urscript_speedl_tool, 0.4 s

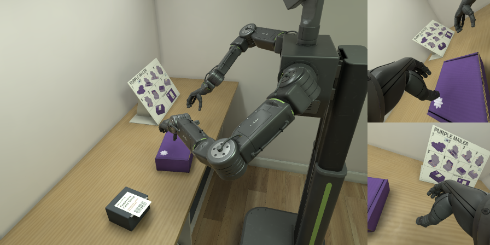R 9 691 1263, -19 94 -28, -79 2 61, 59, tips 13 3 104, 18 75 106, 3 76 105, -10 76 102, -24 78 91. L -100 662 975, -10 96 28, 48 29 -83, 44, tips 13 -12 105, 17 -68 105, 3 -69 106, -10 -69 102, -23 -71 92. Base. Camera 1629, -4 53 85, 100 7 0

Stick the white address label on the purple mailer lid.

speedl(in_tool([0.000, 0.000, 0.000, 0.00, 0.00, 0.00]), a=5) # right
rq_move(65) # right
set_thumb([0.000, 0.000, 0.000]) # right
set_index([0.000, 0.000, 0.000]) # right
set_middle([0.000, 0.000, 0.000]) # right
set_ring([0.000, 0.000, 0.000]) # right
set_little([0.000, 0.000, 0.000]) # right
speedl(in_tool([-0.097, 0.174, -0.059, 0.38, -0.04, 0.11]), a=5) # left
rq_move(122) # left
set_thumb([-0.001, 0.021, 0.001]) # left
set_index([0.000, -0.007, 0.000]) # left
set_middle([0.000, -0.001, 0.001]) # left
set_ring([0.000, 0.005, 0.000]) # left
set_little([0.000, 0.006, 0.000]) # left
set_base([0.000, 0.000, 0.000])
